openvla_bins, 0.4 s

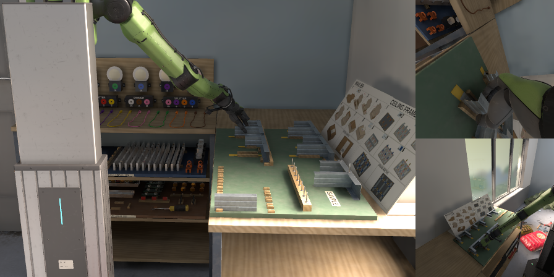R 167 -41 2029, 58 82 3, 22 -19 96, 33, tips 15 23 124, 24 71 125, 6 71 125, -10 40 66. Base. Camera 579, 0 -96 -28

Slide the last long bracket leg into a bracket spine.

135 105 115 129 130 118 88 128 128 128 128 128 128 128 128 128 128 128 128 128 128 128
